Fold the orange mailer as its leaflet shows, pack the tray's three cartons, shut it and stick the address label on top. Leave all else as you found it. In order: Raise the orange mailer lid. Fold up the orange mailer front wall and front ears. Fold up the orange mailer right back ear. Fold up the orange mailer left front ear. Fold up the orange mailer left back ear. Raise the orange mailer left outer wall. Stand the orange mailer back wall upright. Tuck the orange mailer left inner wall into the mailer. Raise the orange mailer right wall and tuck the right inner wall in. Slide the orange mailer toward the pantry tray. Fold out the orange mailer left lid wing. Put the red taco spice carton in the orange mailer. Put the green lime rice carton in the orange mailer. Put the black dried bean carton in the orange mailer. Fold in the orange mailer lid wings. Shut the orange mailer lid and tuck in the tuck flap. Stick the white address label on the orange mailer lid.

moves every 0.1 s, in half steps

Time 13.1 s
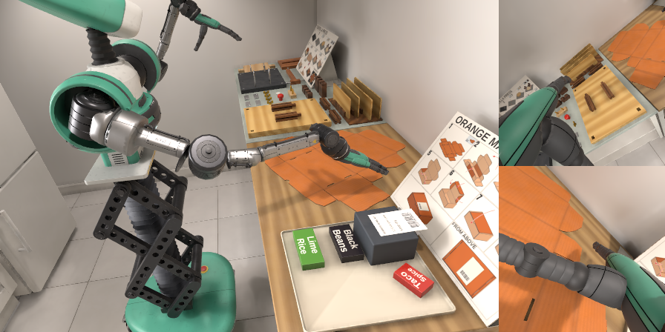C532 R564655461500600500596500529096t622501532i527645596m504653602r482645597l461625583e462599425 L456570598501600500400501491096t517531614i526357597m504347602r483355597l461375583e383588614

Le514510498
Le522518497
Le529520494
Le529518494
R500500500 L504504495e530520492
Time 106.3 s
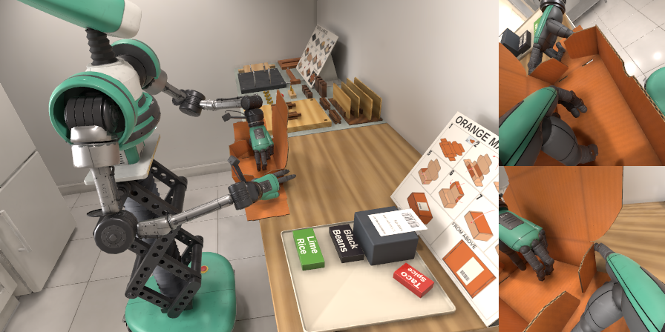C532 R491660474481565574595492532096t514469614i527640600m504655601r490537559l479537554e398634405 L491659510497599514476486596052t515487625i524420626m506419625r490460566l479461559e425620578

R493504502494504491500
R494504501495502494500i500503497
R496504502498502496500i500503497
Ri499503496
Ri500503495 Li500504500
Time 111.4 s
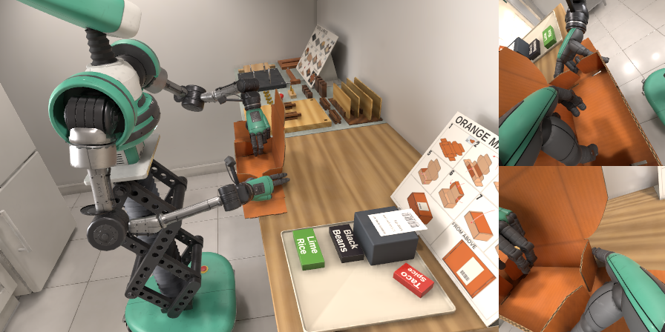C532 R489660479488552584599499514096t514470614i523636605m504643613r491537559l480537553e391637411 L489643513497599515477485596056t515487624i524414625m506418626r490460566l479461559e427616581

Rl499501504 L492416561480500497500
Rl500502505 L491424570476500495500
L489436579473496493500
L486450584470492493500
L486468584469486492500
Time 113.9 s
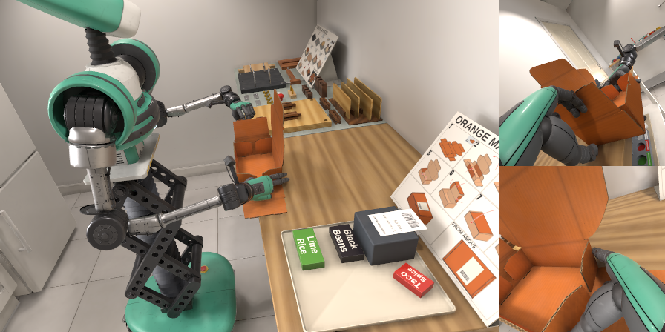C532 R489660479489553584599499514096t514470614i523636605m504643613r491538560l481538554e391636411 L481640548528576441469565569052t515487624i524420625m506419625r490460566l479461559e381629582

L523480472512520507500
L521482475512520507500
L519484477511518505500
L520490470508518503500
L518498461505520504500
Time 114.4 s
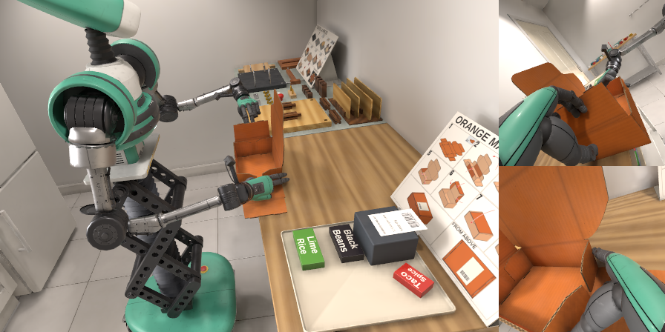C532 R489660479489553584599499514096t514470614i523636605m504643613r491538560l481538555e391636411 L484636542516582445478557579052t515487624i524420625m506420625r490460566l479461559e394626587

L518508456506520502500
L516516455509520502500
L515522459512518501500i500497500
L512526467515514503500i500495501
L509526477518510503500
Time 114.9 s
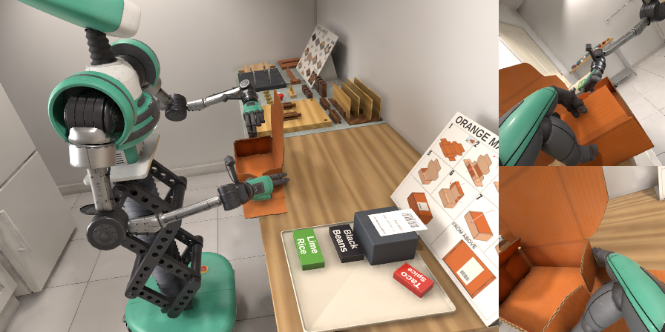C532 R489660479489553584599499514096t514470614i523636605m504643613r491538560l481538555e391636411 L487641531505587452491549587052t515487625i524420626m506420625r490460566l479461559e405626585

L507526483520506503500i500496500
L505526489522502501500
L503524492523500502500i500501500
L502522497522500504500i500502500m501499501
L504520501522500504500
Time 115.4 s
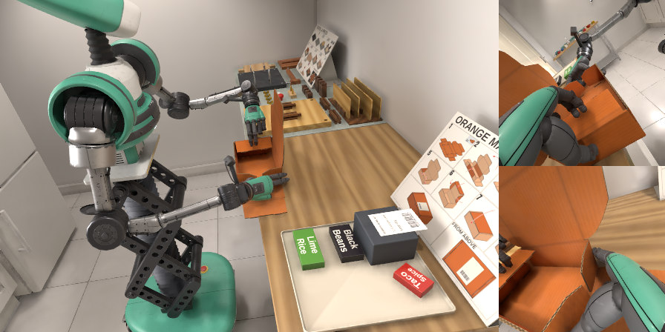C532 R489660479489553584599499514096t514470614i523636605m504643613r491538560l481538555e391636411 L487646530503594467492533594052t515487625i524419626m506420625r490460566l479461559e408624585

L503520502520500503500
L503518502520500503500
L503516502519500501500
L503512502514500501500
hold
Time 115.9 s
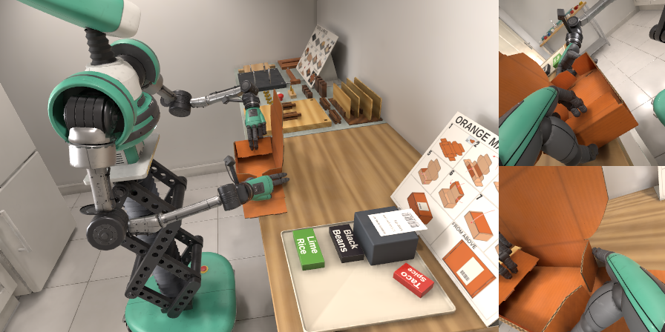C532 R489660479489553584599499514096t514470614i523636605m504643613r491538560l481538555e391636411 L487650530502599483492517598052t515487625i524420625m507419626r490460566l479461559e410622586

Lm499501500
L503504502
hold
hold
hold
Rt500499499i501506493m500506494l499500500
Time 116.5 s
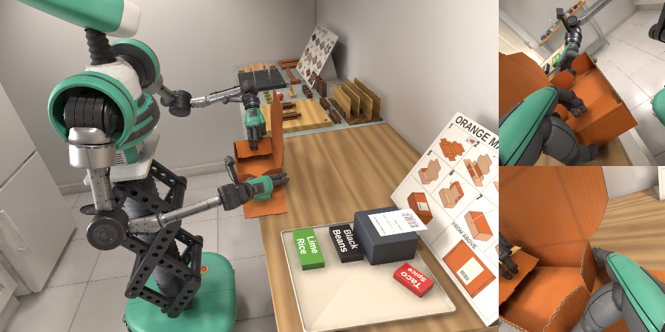C532 R489660479489553584599499514096t514470614i523636605m504643613r491538560l481538555e391636411 L487650530502599483492517598052t515487625i524420625m506419626r490460566l479461559e410622586

Rt500498499i502506493 Lm500502499
Ri502507493l498501499
Ri501505494m500506494 L503502502502500501500
Rt501500500i500502498m500506494l499502502
Rt502501500i499500501m500505494l500502504
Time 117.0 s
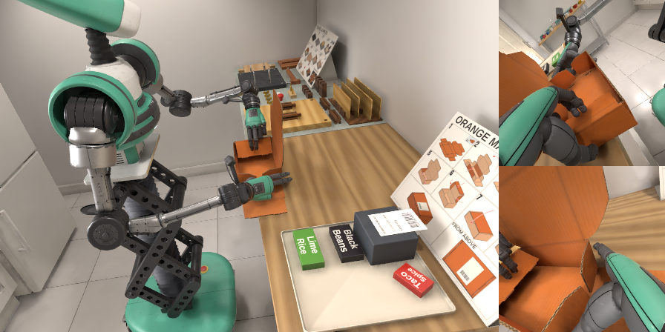C532 R489660479488553584599499514096t514468613i525644596m504651605r491537559l480538553e391636411 L487650531501599484492516598053t515487625i524419625m506419625r490460566l479461559e410622586

Rt503502500m500505494l501501505 Li499501500
Lm500503500
hold
hold
Lt500495500i501500500m500501500
Lm500499500
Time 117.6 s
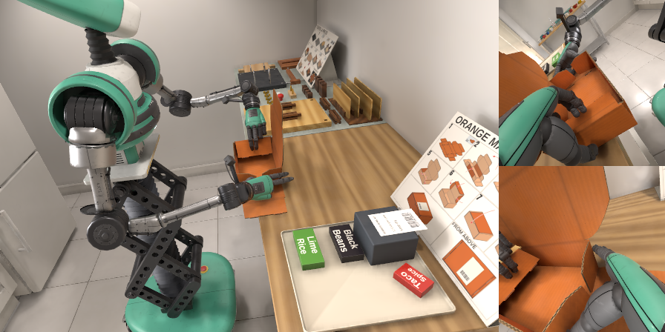C532 R489660479488553584599499514096t514468612i524641600m504655600r491538560l481538554e391636411 L487650531501599484492516598052t515486625i523420625m506419625r490460566l479461559e410622586

L504502501502500501500t500495500
L504502501504500501500t500496500
Rt502499501m500499500l498499501 L502504501506500502500t500496500
L502504501507500500500t500496500
Rt503501502m500499501l497498501 L502504501509500502500t500496500
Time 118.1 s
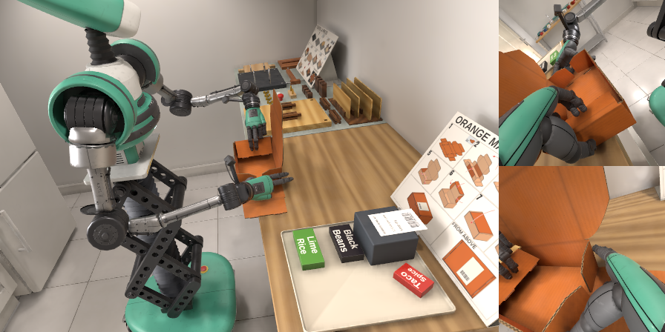C532 R489660479488553584599499514096t515468613i524641600m504654601r491537559l480538553e391636411 L487650531501599487491513599046t515479625i524419625m506418625r490460566l479461559e411622587

Rt504504503l498499502 L502504504510500503500t500496500
Rt504505504l499500503 L501504506513500502500t500496500
Rl500502504 L501504506519500501500t499496500
L499504504522502501500t499496500i499500500m500501500
Rt504496497l500501500 L499504504520502503500t500496500m500501500
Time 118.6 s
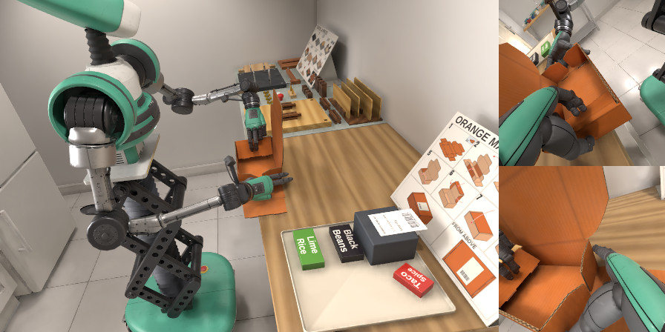C532 R489660479488553584599499515096t516472616i524641600m504654602r490538560l480537555e391636411 L486650532500600500491500600041t515474625i524418625m506417625r490460566l479461559e414620587

Rt506496496l501502500 L501506506520500503500t500496500m500501500
Rt507496496 L501506506522500504500t500496500m500501500
Rt505501499 L501504506520500503500t500497500i501500500m500501500
Rt502504503l500501503 L501504506519500501500t500497500m500501500
Rt498506505l500500504 L501504506516500502500t500497500m500501500
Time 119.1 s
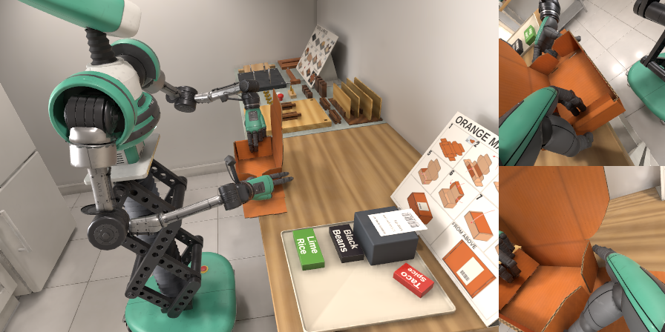C532 R489660480488553584599499515096t520467611i524641600m504654602r491538559l481539553e391636411 L486651534498598518491482598036t515468625i524417625m506416625r490460566l479461559e417618587

L500502503512502501500t500497500m500501500
L502502501t500497500
L502502501503500500500t500497500
L502502501502500501500t500497500
Lt500496500
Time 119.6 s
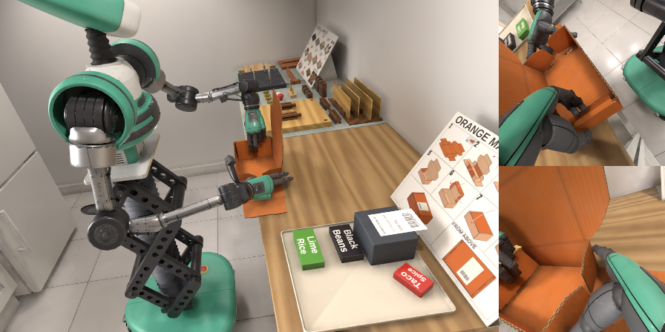C532 R489660480488553584599499515096t518468613i524642600m504654602r491538560l481538554e391636411 L486651534498597524492476597032t515464625i524416625m506416625r490460566l479461559e419618587

hold
Lt500496500
Lt500496500
Lt500496500
Lt500495498i500503500m500503500r500500499
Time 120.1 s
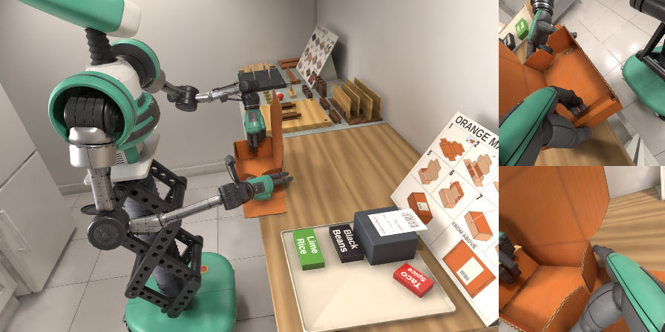C532 R489660480488553584599499515096t518468613i524642600m504654602r491538560l481538554e391636411 L486651534498597524492476597027t516459625i524416625m506416625r490460566l479461559e419618587

Lt500493497i500504500m500504499r500500498l500500499
Li500505500
Lt500493497i500505500m500505499r500499498l500500498
Lt501492498i500505500r500499498
Lt501491497m500504500r500499498l500500498
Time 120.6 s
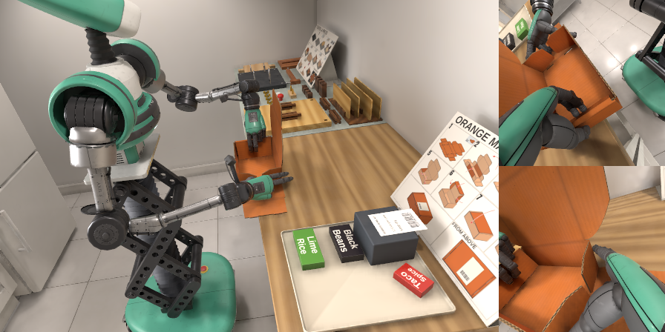C532 R489660480488553584599499515096t518468613i524642600m504654602r491538560l481538554e391636411 L486651534498597523492476597022t515457624i524419625m506419625r490459564l479461557e419618587

Lt501490497i499505500m500504500r500500498
Lt501488495i499506499m500505499
Lt501487495i499507499m500506499
Lt502486495i500507499m500506499r500500499l500499499
Lt502486494m500506499
Lt502484494i500507499r500499498
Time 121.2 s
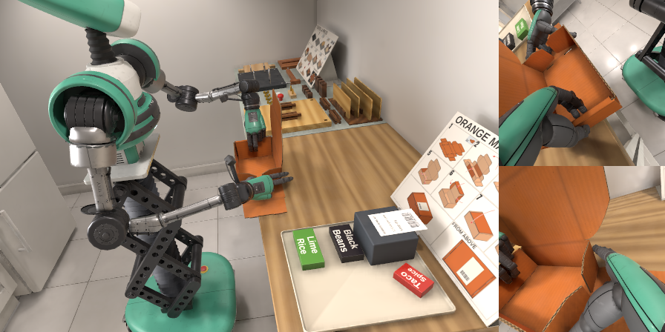C532 R489660480488553584599499515096t518468613i524642600m504654602r491538560l481538554e391636411 L486651535498597523492476597018t515455624i523421625m506421625r490459562l478460556e419618587

Lt502483493i499508499m500507499
Lt502482492l501500499
Lt502481491i499509499m500508498
Lt503480491
Lt503479491m500509498r500500499l500500499
Lt503478490i499510499m500510498
hold
Lt503476488i499511498m500511497
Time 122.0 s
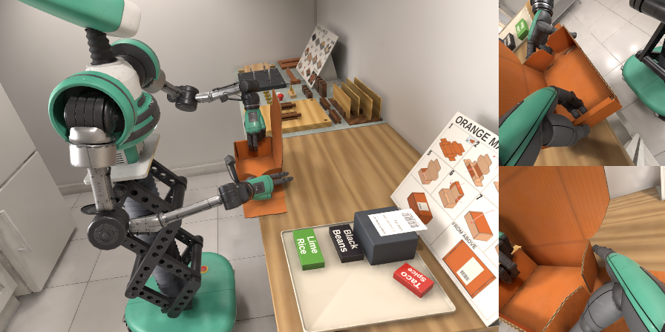C532 R489660480488553584599499515096t518468613i524642600m504654602r491538560l481538554e391636411 L486651535498597523492477597017t515454624i523422625m506422625r490459559l479460554e419618587

hold
Lt504474487i499512498m500512497r499499499l500499499
hold
Lt504473485i499512498m500512497
Lt504472485i499512498r500500499
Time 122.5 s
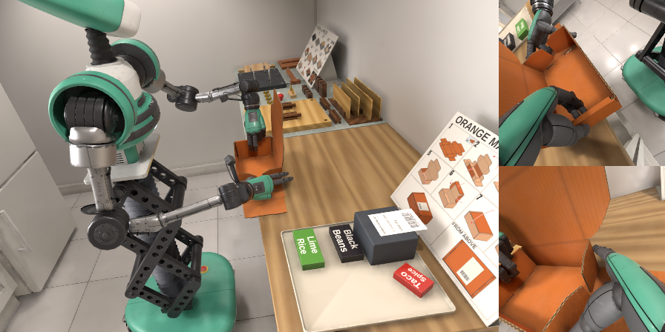C532 R489660480488553584599499515096t518468613i524642600m504654602r491538560l481538554e391636411 L486651535498597523492477597014t515454623i523424625m506424625r490458558l478459553e419618587

Lt504471484i499513498m500512497l500500499
hold
Lt505470483m500512496r500499499
Lt505470482i499512497
Lt505467482i499513497m499512496
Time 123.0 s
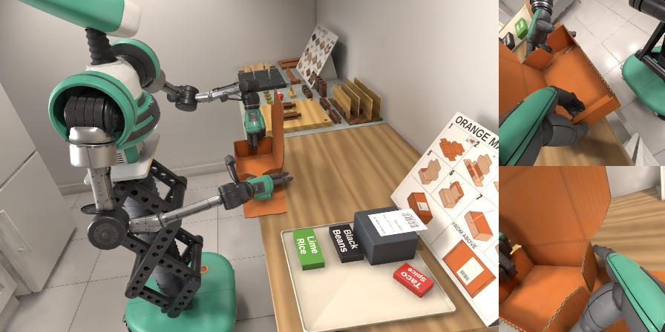C532 R489660480488553584599499515096t518468613i524642600m504654602r491538560l481538554e391636411 L486651535498597524492476597008t515451623i523428625m506428624r490457557l478459552e419618587

L503502492497500500500t505467482i499513497r500500499l501500499
L503506492493500500500t505467482
L502508494488500499500
L502512494486500499500
L502516494484500498500
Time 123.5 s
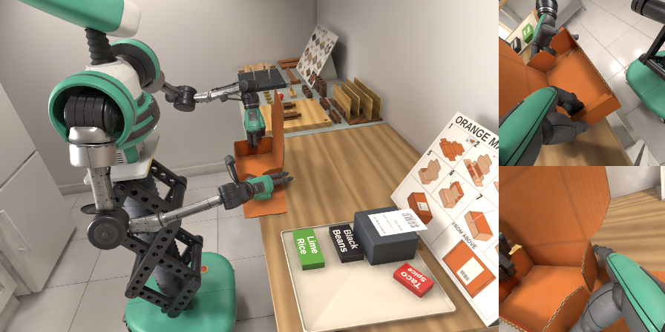C532 R489660480488553584599499515096t518468613i524642600m504654602r491538560l481538554e391636411 L486652536499598517492483598004t515449623i523430624m505430623r490457556l479459551e416618588

L504520495483500500500t505467480i499512497m500511496
L502524497484500501500r500499499
L502526497487500501500
L502528497489500502500
L502530497490498503500
